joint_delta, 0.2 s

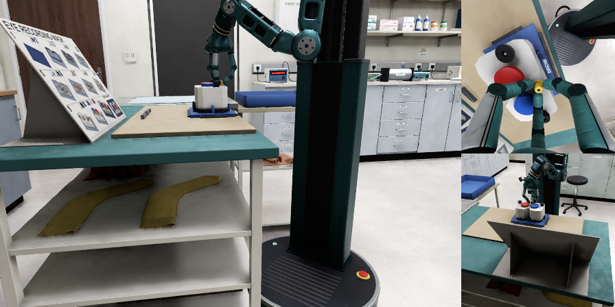R joints 63 -3 130 -23 -93 -152, 177 -291 988, -2 0 -100, 17 99 0, 20, tips 0 -19 152, 16 9 152, -16 9 152. Torso joints 797. Base. Camera 1046 402 1014, -77 -58 -26, -60 80 -1

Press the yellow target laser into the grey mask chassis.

R500506508500487494502t500500500i501500500m499501500 B500500500
